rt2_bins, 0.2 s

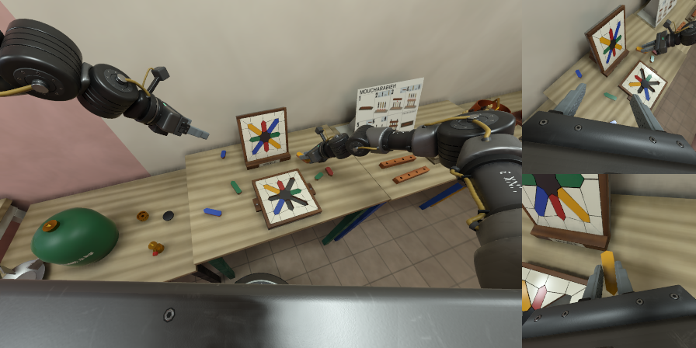R 686 -194 879, 47 44 -76, 69 -72 1, 22. L 535 203 1156, 47 -44 -77, -67 -74 0, 80. Base. Head 1 53. Camera 124 1 1487, 60 1 -80, 2 -100 0

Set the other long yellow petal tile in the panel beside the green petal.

0 92 134 132 129 129 141 226 128 128 128 128 128 128 70 128 128 128 128 128
